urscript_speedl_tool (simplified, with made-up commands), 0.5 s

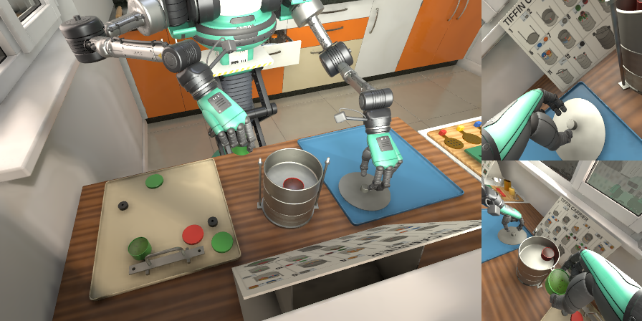R -18 389 457, 16 98 11, 63 -1 -77, 31, tips 15 15 124, 15 77 125, 6 44 68, -10 41 61, -22 41 55. L 338 564 475, 0 100 -1, -18 1 98, 35, tips 15 -22 124, 23 -72 125, 7 -72 126, -10 -40 66, -21 -39 59. Base. Camera 624, -3 70 71, 100 5 0

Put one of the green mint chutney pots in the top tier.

right: speedl(in_tool([0.159, 0.150, 0.053, -0.05, 0.01, 0.18]), a=5)
right: rq_move(215)
right: set_thumb([0.000, 0.000, 0.000])
right: set_index([0.000, 0.000, 0.000])
right: set_middle([0.000, 0.000, 0.000])
right: set_ring([0.000, 0.000, 0.000])
right: set_little([0.000, 0.000, 0.000])
left: speedl(in_tool([0.000, 0.000, 0.000, 0.00, 0.00, 0.00]), a=5)
left: rq_move(161)
left: set_thumb([0.000, 0.000, 0.000])
left: set_index([0.000, 0.000, 0.000])
left: set_middle([0.000, 0.000, 0.000])
left: set_ring([0.000, 0.000, 0.000])
left: set_little([0.000, 0.000, 0.000])
set_base([0.000, 0.000, 0.000])
